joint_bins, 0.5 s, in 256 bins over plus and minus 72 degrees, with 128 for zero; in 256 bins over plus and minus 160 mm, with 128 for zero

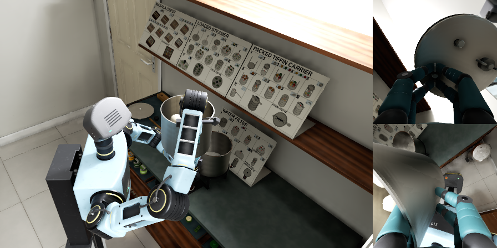R joints 129 20 -72 77 -51 107 -14, 365 -8 608, 0 30 -95, 1 -95 -30, 0, tips 18 -7 129, 19 7 131, -19 8 131, -19 -5 130. L joints 39 36 -68 105 49 92 61, 398 126 479, 0 1 100, -53 -85 1, 0, tips 19 7 130, 19 -7 131, -19 -7 130, -19 7 130. Torso joints 813. Base. Camera 260 -808 1317, 9 78 -62, 100 -7 5

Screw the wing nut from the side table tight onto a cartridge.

128 128 128 128 128 128 128 0 128 128 128 128 128 128 128 128 128 128 128 128 143 131 110 128 137 138 231 0 128 128 128 128 128 128 128 128 128 128 128 128 128 128 128 128
